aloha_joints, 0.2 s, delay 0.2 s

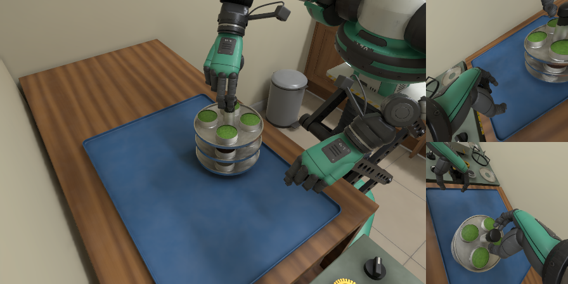R joints 112 37 -94 99 91 -58 18, 531 -12 1026, -2 -2 -100, 68 73 -2, 42, tips 15 19 124, 24 76 125, 6 75 125, -10 40 61, -22 40 55. L joints 125 76 -123 129 65 -50 67, 471 202 935, -1 -25 -97, -100 0 1, 31, tips 15 -15 124, 15 -79 125, 6 -43 74, -9 -40 66, -21 -39 60. Torso joints 228. Camera 814 461 1410, -32 -64 -69, -89 45 -1
[2.190, 1.332, -2.150, 2.254, 1.132, -0.868, 1.175, 0.33, 0.015, -0.015, 0.124, 0.015, -0.079, 0.125, 0.006, -0.043, 0.074, -0.009, -0.040, 0.066, -0.021, -0.039, 0.060, 1.959, 0.638, -1.641, 1.729, 1.591, -1.018, 0.321, 0.44, 0.015, 0.019, 0.124, 0.024, 0.076, 0.125, 0.006, 0.075, 0.125, -0.010, 0.040, 0.061, -0.022, 0.040, 0.055, 0.228]

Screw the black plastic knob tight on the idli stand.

[2.188, 1.333, -2.152, 2.253, 1.131, -0.866, 1.173, 0.33, 0.015, -0.015, 0.124, 0.015, -0.079, 0.125, 0.006, -0.043, 0.074, -0.009, -0.040, 0.066, -0.021, -0.039, 0.060, 1.743, 0.497, -1.389, 1.347, 2.009, -1.320, -0.801, 0.44, 0.015, 0.018, 0.125, 0.024, 0.075, 0.125, 0.006, 0.075, 0.125, -0.009, 0.040, 0.064, -0.022, 0.040, 0.057, 0.228]
